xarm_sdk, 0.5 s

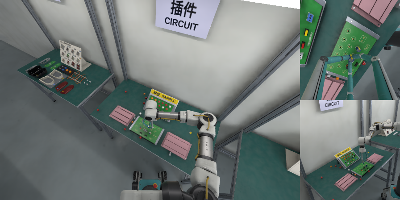R 527 8 858, -6 6 -100, -84 53 9, 10, tips 0 -8 197, 11 7 199, -12 7 199. Base. Camera 76 -6 1882, 58 0 -81, 0 -100 0
arm.set_servo_cartesian([527.0, 7.8, 858.1, 175.1, 1.0, -122.4])
arm.set_gripper_position(50)
arm.move_thumb(0.0, -7.7, 197.4)
arm.move_index(10.7, 6.6, 198.6)
arm.move_middle(-12.4, 7.4, 198.8)
base.move(0.0, 0.0, 0.0)

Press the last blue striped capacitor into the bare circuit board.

arm.set_servo_cartesian([558.4, 115.1, 843.4, 172.7, 1.6, -123.9])
arm.set_gripper_position(224)
arm.move_thumb(0.0, 19.3, 185.4)
arm.move_index(-31.3, -13.4, 174.6)
arm.move_middle(30.6, -15.6, 173.7)
base.move(0.1, 0.1, 0.0)
